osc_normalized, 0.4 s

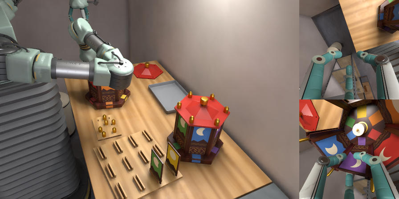R 407 -41 152, 28 25 -93, -96 -1 -29, 20, tips 0 -16 146, 17 11 147, -15 9 147. L 451 222 283, 0 0 -100, 0 -100 0, 43, tips 0 30 147, 25 -15 147, -25 -15 147. Base. Camera 60 -1008 713, 46 66 -60, 83 -55 4

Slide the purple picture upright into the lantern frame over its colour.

[0.000, 0.000, 0.000, 0.000, 0.000, 0.000, 0.75, 0.000, 0.000, 0.000, -0.018, -0.021, -0.003, 0.008, -0.007, 0.002, 0.000, 0.000, 0.000, 0.000, 0.000, 0.000, 0.39, 0.000, 0.000, 0.000, 0.000, 0.000, 0.000, 0.000, 0.000, 0.000, 0.000, 0.000, 0.000]
